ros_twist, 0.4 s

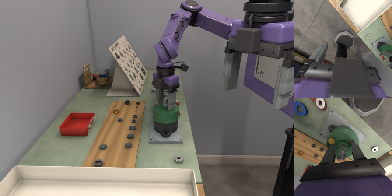R 443 -153 109, 0 0 -100, -57 82 0, 50. L 374 282 333, 0 0 -100, 38 -92 0, 94. Base. Camera 616 648 500, -11 -91 -41, -99 14 -3

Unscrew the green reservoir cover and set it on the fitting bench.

right_twist: {linear: {x: -0.002, y: 0.000, z: 0.000}, angular: {x: 0.00, y: 0.00, z: 0.02}}
right_gripper: {position: 0.028}
left_twist: {linear: {x: 0.000, y: 0.000, z: 0.000}, angular: {x: 0.00, y: 0.00, z: 0.00}}
left_gripper: {position: 0.094}
cmd_vel: {linear: {x: 0.000, y: 0.000}, angular: {z: 0.000}}
